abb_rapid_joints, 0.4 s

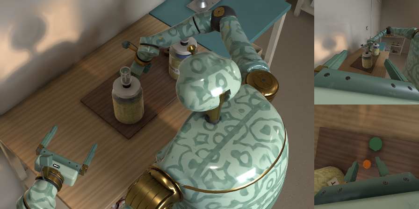R joints 106 37 -124 90 -108 49 21, 590 -210 58, 35 15 -92, 39 -92 -1, 50. L joints 9 42 41 136 -84 88 -64, 337 256 368, 41 -91 -7, -89 -38 -25, 110. Torso joints 339. Base. Camera -262 568 1331, 42 -46 -79, -74 -67 0
T_ROB_R: MoveAbsJ [105.5,37.5,-123.8,89.7,-108.5,48.8,21.1], vmax, fine, tool0;
T_ROB_R: g_MoveTo 50.1;
T_ROB_L: MoveAbsJ [9.1,42.2,40.5,136.2,-84.2,87.8,-64.1], vmax, fine, tool0;
T_ROB_L: g_MoveTo 110.0;
Set_torso [339.3];
Set_base [0.0,0.0,0.0];

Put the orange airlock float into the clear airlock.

T_ROB_R: MoveAbsJ [105.5,37.5,-123.8,89.6,-108.5,48.8,21.1], vmax, fine, tool0;
T_ROB_R: g_MoveTo 11.1;
